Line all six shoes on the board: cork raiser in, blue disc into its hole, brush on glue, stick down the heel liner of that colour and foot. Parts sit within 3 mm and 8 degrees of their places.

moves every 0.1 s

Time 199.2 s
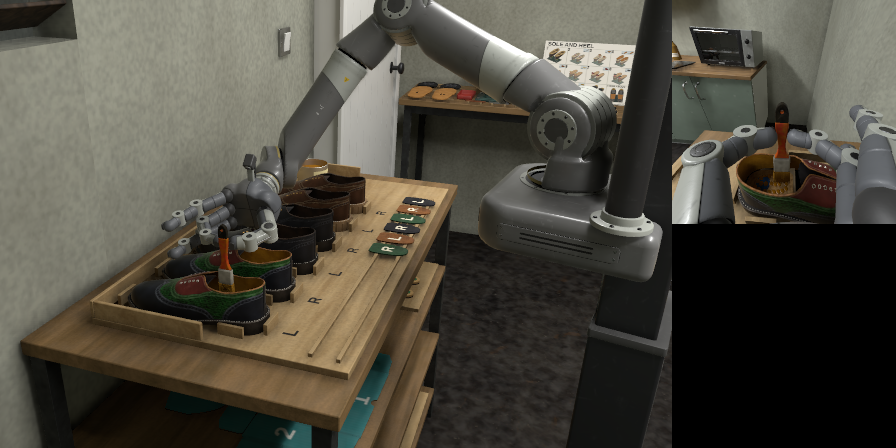C523 R453622501472521406404500529011t500479658i530595677m500514660r470596676e535533574

R509467499
R514467501501499500500
R513476506502498499500
R510486512502496499500
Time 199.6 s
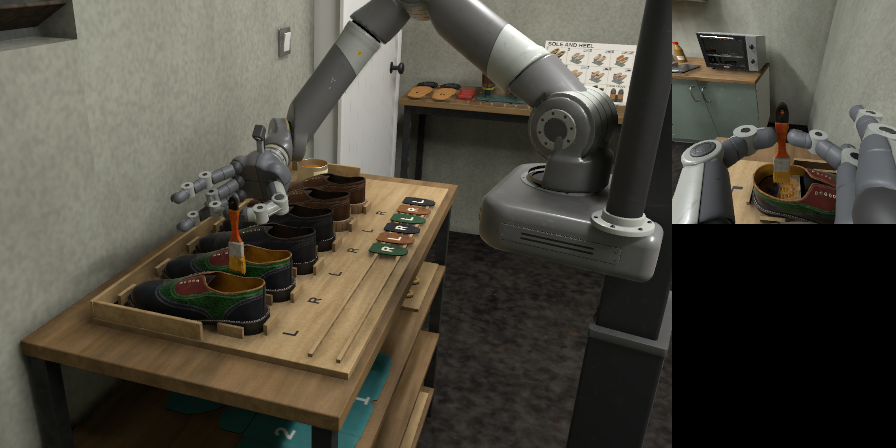C523 R458610503474524407404500527011t500479658i530595677m500514660r470596676e541520572

R509493522504494499500
R512495531506493499500
R519496541508490499500
R523497551511488499500
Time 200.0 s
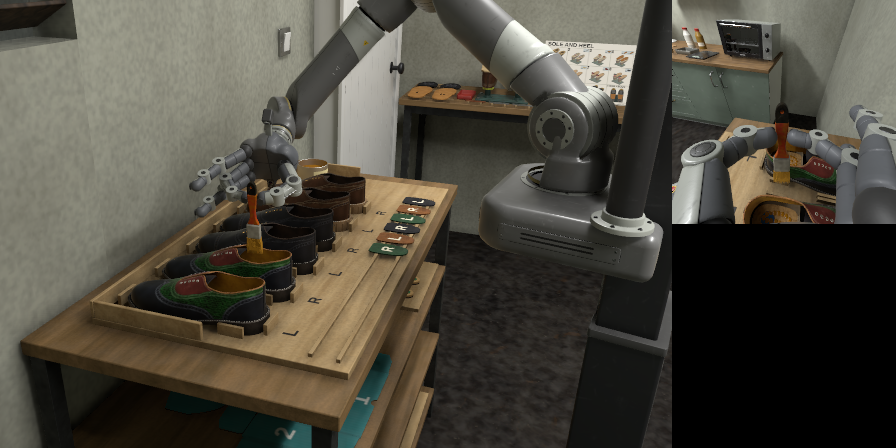C523 R466608518485534407401499515011t500479658i530594677m500514660r470596676e546517573

R524499556512487499500e508494502
R525499556512486499500
R525499556512486500500
R525499557512486500500
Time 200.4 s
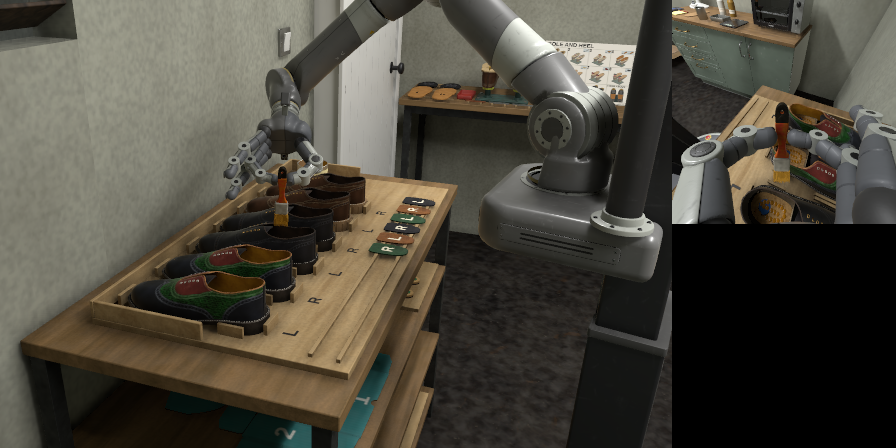C523 R477608543503551414400498496011t500479658i530594677m500514660r470596676e550515575

R525499556512486501500
R525499556512486502500
R525499555512486503500
R526500556512486503500
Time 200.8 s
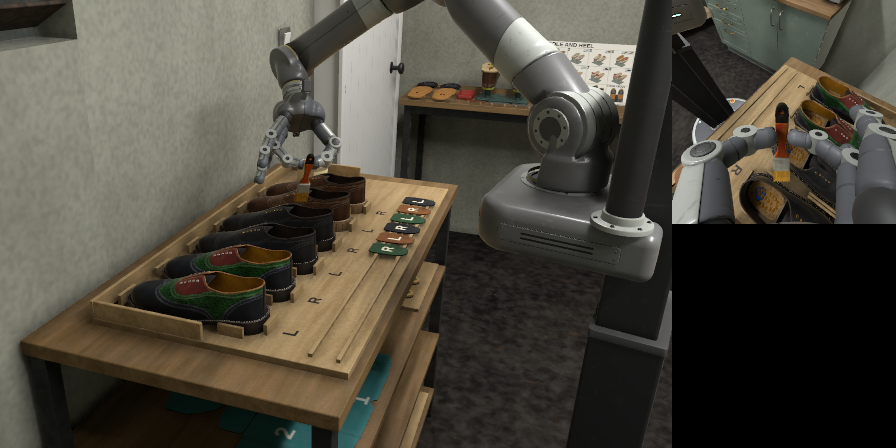C523 R488608568516566426403497476011t500479658i530594677m500514660r470596676e553515578

R526500556512486504500
R526499556512486504500
R526499556511486505500
R526500556511486506500
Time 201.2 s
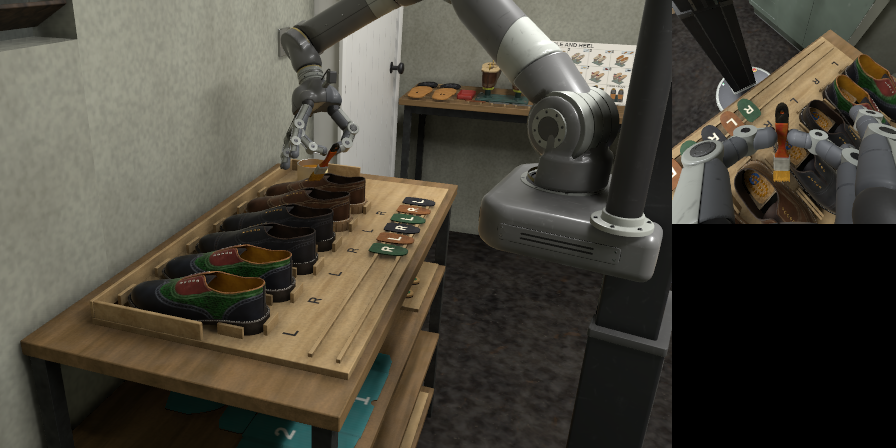C523 R500608592524578442410496457011t500479658i530594677m500514660r470596676e558514581

R527500555511486506500
R527499555510486507500
R526499556510486507500
R527500556510486508500
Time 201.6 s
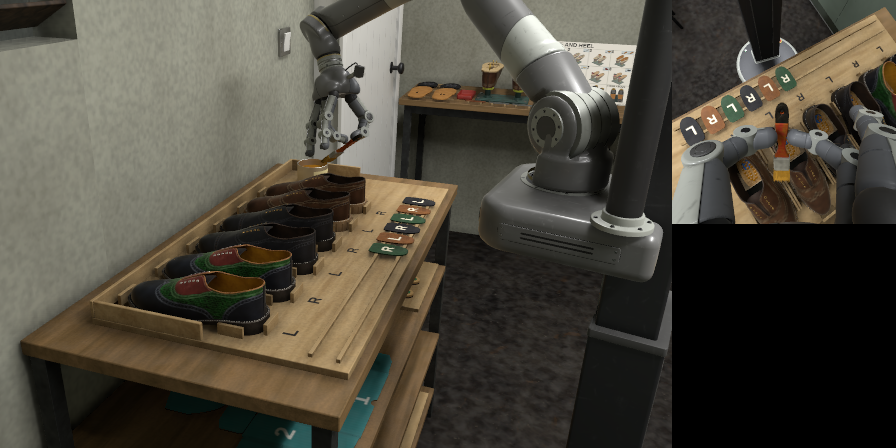C523 R512608617525588460421494439011t500479658i530594677m500514660r470596676e563512583

R527500556509486508500
R527499555509487509500
R527500555509487510500
R527500556508487510500
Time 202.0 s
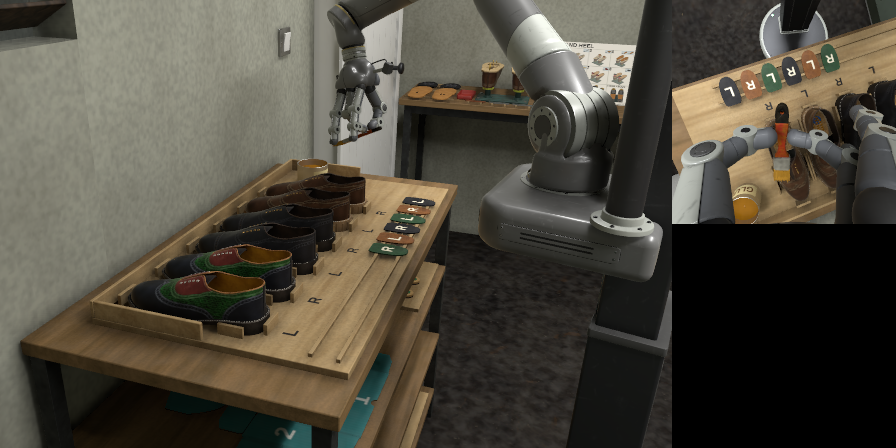C523 R524608642518595476436493423011t500479658i530594677m500514660r470596676e572511587

R527500556507486510500
R527501555507486510500
R527504555506487511500
R526511553506488511500
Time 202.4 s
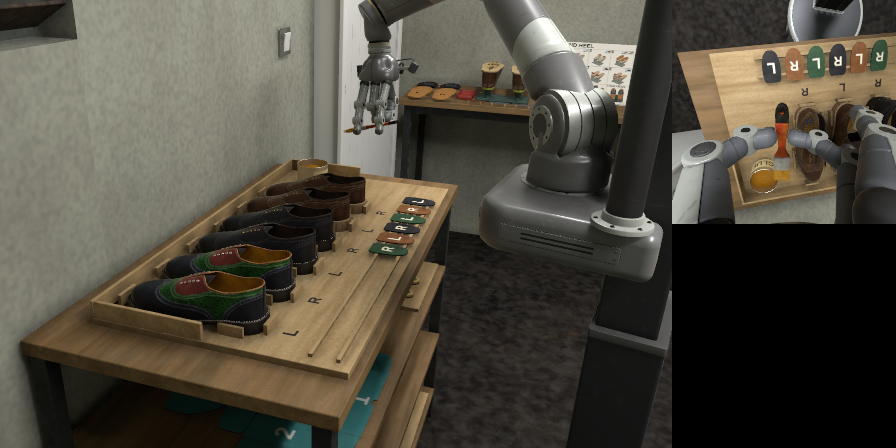C523 R536609666507599487454491412011t500479658i530594677m500514660r470596676e581515593

R522531545505490509500
R516549534503492507500
R509561521502495505500
R505565512502497503500
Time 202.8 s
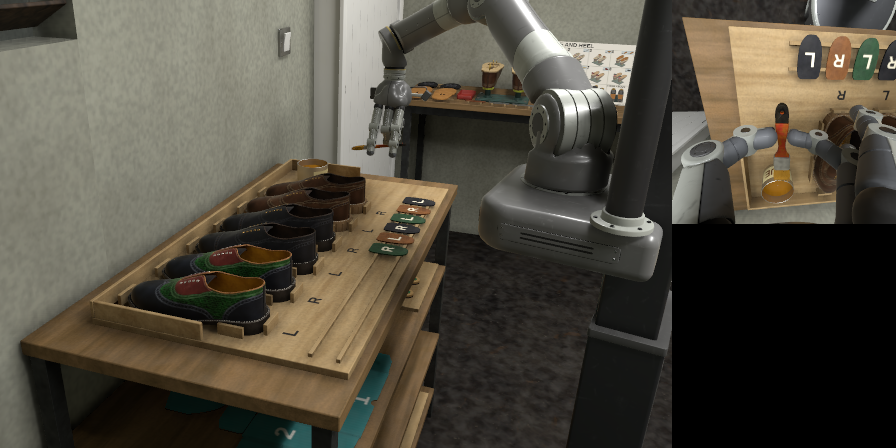C523 R542631680499600490465491407011t500479658i530594677m500514660r470596676e587528603

R503561506502498502500
R502552505501499502500
R501536503501499502500
R500522502
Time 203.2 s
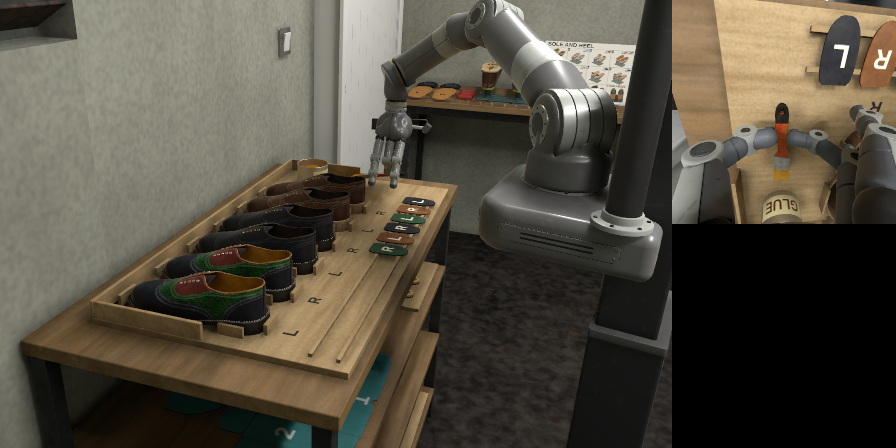C523 R543650682497600491467491406011t500479658i530594677m500514660r470596676e587540608

R500509500
hold
R500500500
hold
hold
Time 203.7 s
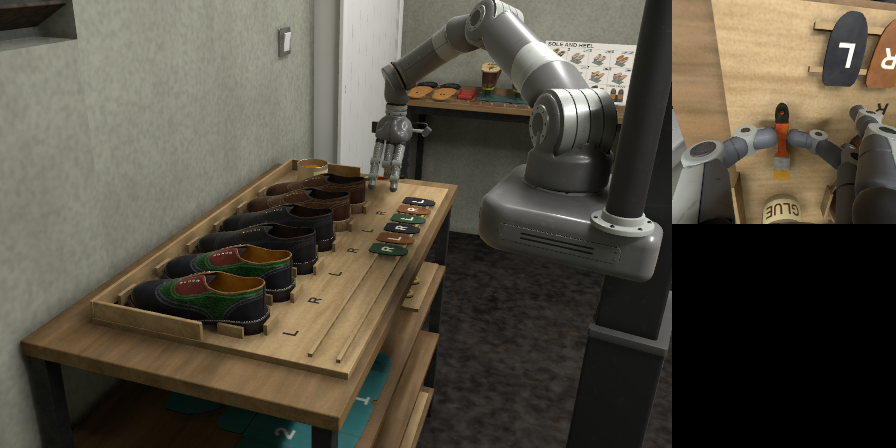C523 R543652682497600492467491406011t500479658i530594677m500514660r470596676e587541609

R500508500
R500516500t500503498i500503499m500495497r500501499
R500518499i500505497m500496498r500504498
R499514499t500503499i500507496r500507496
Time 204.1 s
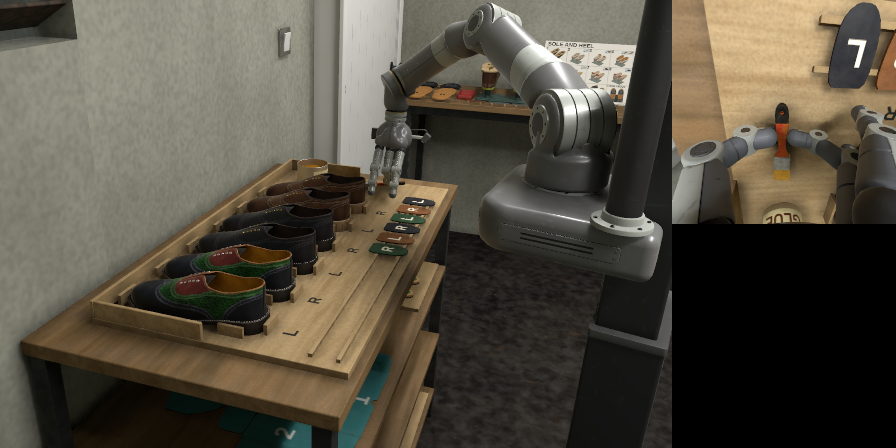C523 R543657682497600492467491406012t500479658i530597676m500514660r470597676e587544609

R500511499i500508496r500508496
R500509500t500502499i500508496r500508496
Ri500507496m500497498r500507496
R500502500i500503498m500498499r500503498
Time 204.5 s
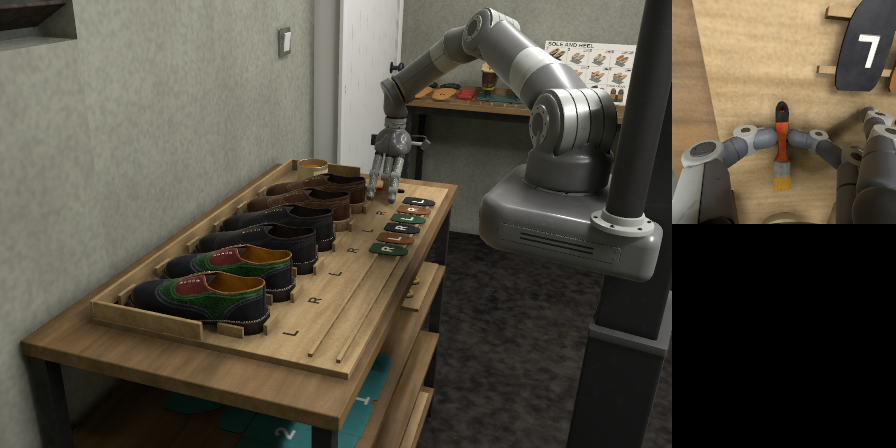C523 R543661682497600492467491406012t500480658i530606671m500515660r470606671e587547610

Rt500501500i500499501m500499500r500498501
Rt500499500i500496502m500501500r500496502
Rt500497500m500502500
Rt500496501m500504500
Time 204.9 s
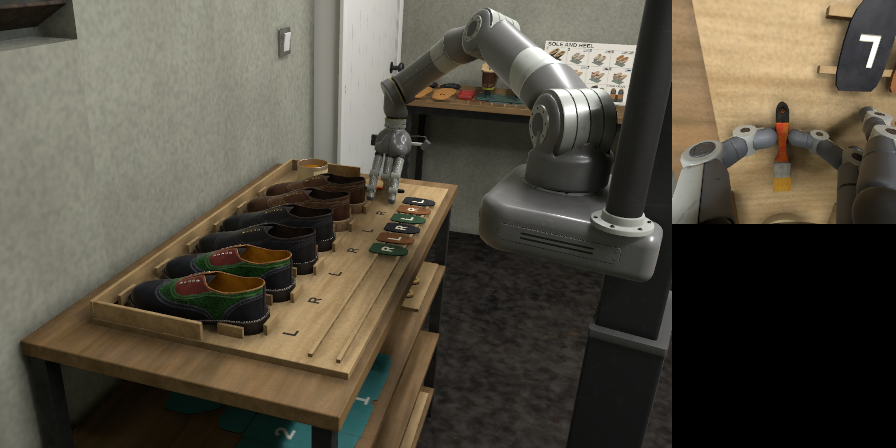C523 R543661682497600492467491406014t500478658i530603672m500516660r470604672e587547610

Rt500495500m500505500
Rt500494500i500511494m500508500r500510494
Rt500496500i500514491r500514491
Rt500498500i500515489r500515489
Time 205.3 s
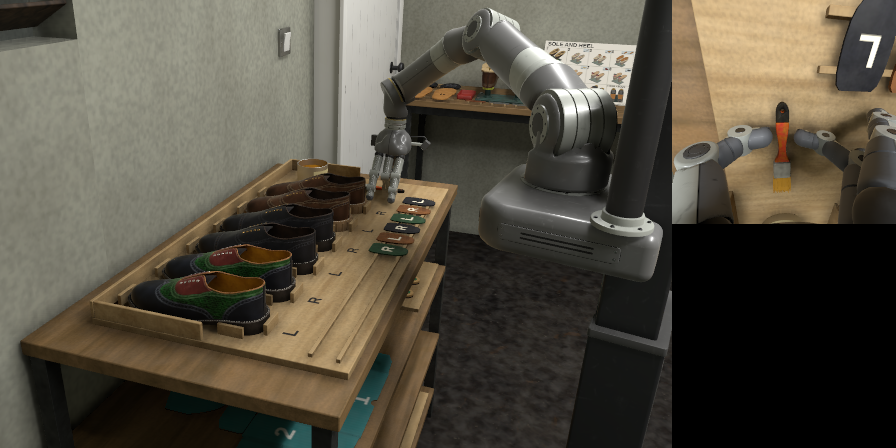C523 R543661682497600492467491406027t500473658i530614666m500523661r470614666e587547610

Ri500511491r500512491
Ri500509493r500508493
Rr500505496
hold
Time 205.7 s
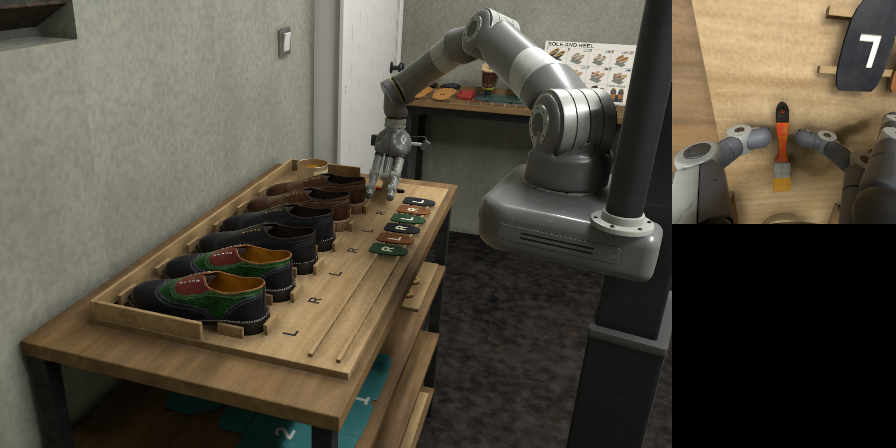C523 R543661682497600492467491406028t500473658i530625657m500524661r470621660e587547610

Rr500504496
Rr500504496
hold
Rr500503497
R500498500
R500489500
R500480500r500503497
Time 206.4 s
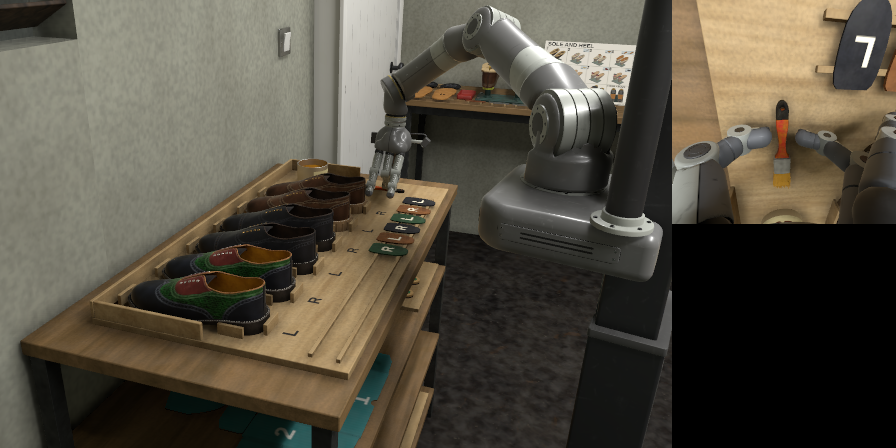C523 R543658682497600492467491406028t500473658i530624657m500524661r470621660e587546610

R500479499
R500484499
R500491500r500503497
hold
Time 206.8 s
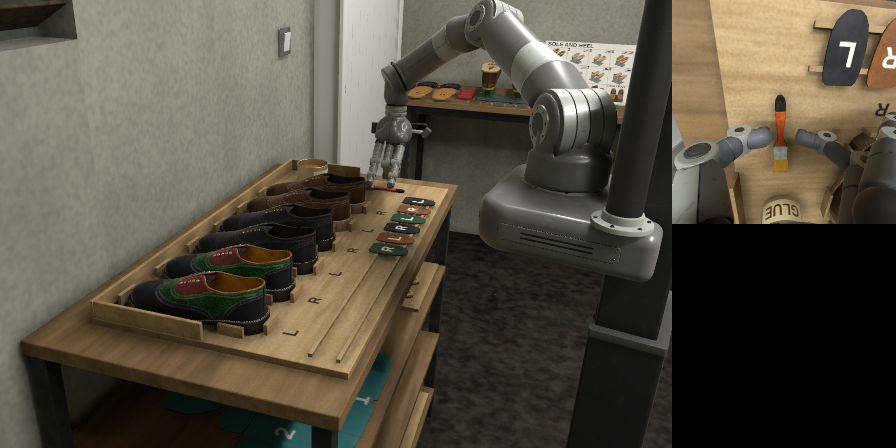C523 R543652682497600492467491406028t500473658i530624657m500524661r470619662e587541608

hold
Rr500503497
Rr500505496
Rt500493508m500508507
Rt500473518m500528517
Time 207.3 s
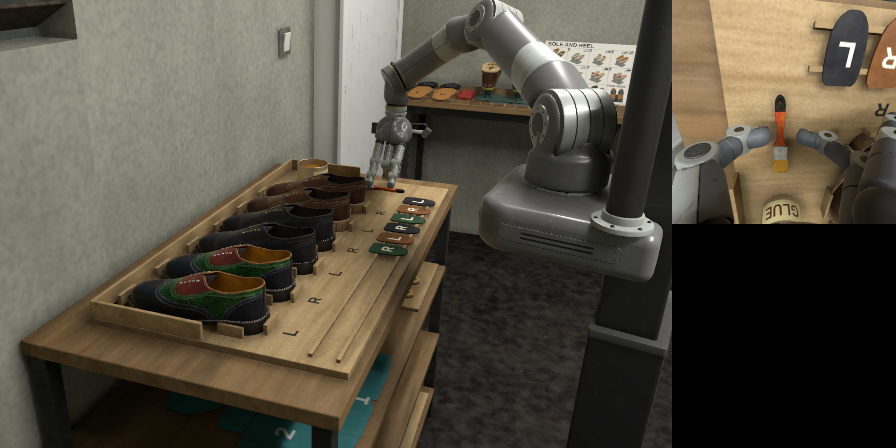C523 R543652682497600492467491406036t500470662i530624657m500528665r470621660e587541609

Rt500449520m500551519r500504496
Rt500447511m500556509r500503497
Rt500462502m500539501r500503497
Rt500479497m500519497r500505496
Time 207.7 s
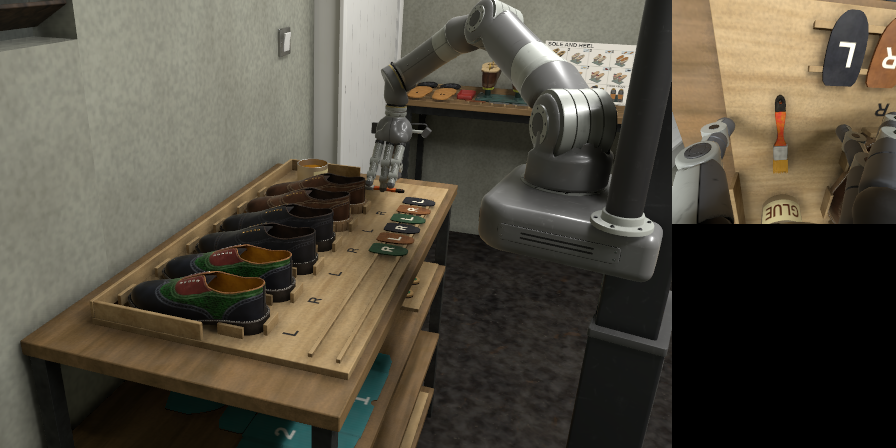C523 R543652682497600492467491406148t500416678i530624657m500587679r470621660e587541609

Rt500488497
Rr500503497
R500498500t500502499m500496500
R501490498500500498500t500511500m500488500
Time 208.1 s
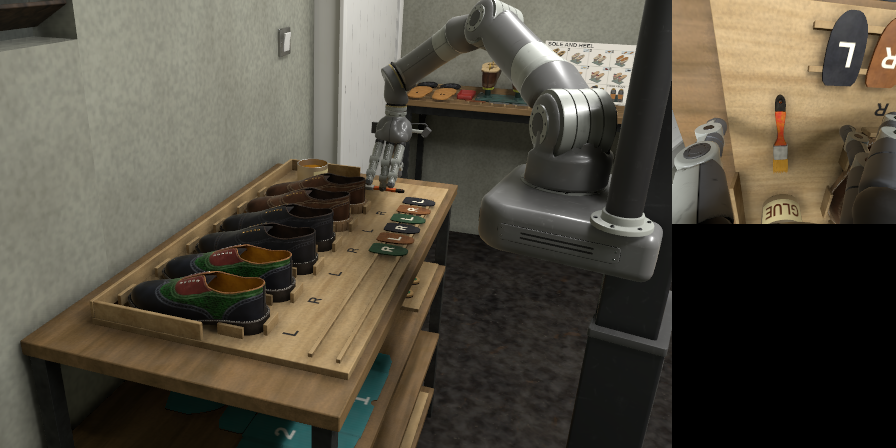C523 R543652682497600492467491406152t500411677i530624657m500587678r470625657e587541608

R502480495499500496500
R503472488498500492500t500510499m500490499e493483492
R505470481498500488500t500508499m500490499
R506479477497499485500t500507500m500489500
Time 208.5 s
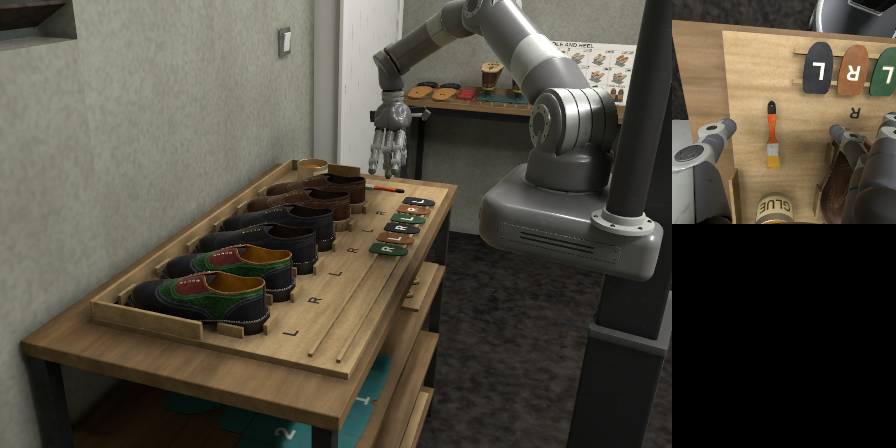C523 R546640676510599490466494406126t500423676i530624657m500572678r470625657e584533605

R506489476496499484500t500506500m500488500
R505497481497500487500t500507500m500487500
R505500486498500490500t500507499m500488500
R506501483497499488500t500508499m500488500
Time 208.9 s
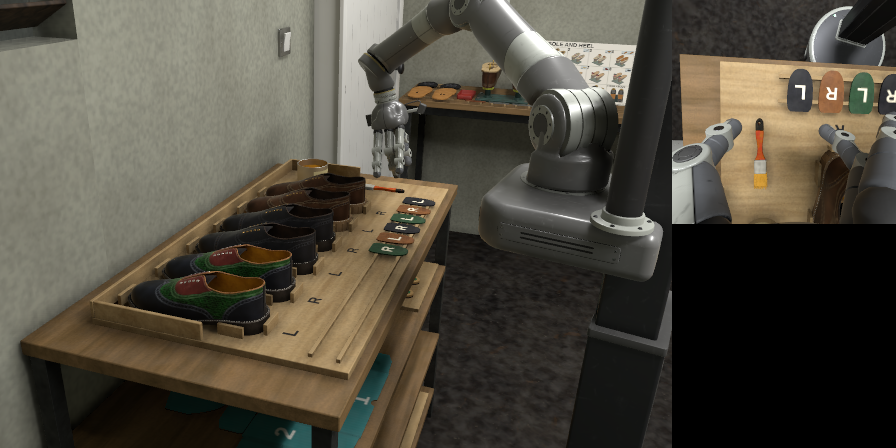C523 R549639668528595486466496406103t500431676i530624657m500558678r470625657e577531602

R506503478497499485500t500508499m500488500
R506509477497499484500t500509500m500488500
R507513478497499485500t500509500m500488500
R505514484498499489500t500510500m500488500
